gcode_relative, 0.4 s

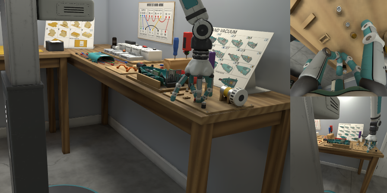R 476 -367 875, 0 -1 -100, 2 -100 1, 2, tips 0 0 139, 89 -29 146, 6 12 147, -4 12 147, -89 -29 145. Base. Camera -221 -1229 1179, 46 84 -27, 88 -47 4

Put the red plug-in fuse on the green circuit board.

G91 G1 X0.1 Y0.4 Z0.9 A0.0 B0.0 C0.0 S25.8
M100 (thumb) 0.0 -8.9 13.1
M100 (index) -2.4 1.1 0.9
M100 (middle) 4.9 8.1 12.7
M100 (ring) -5.8 7.1 12.2
M100 (little) 4.2 0.9 1.4
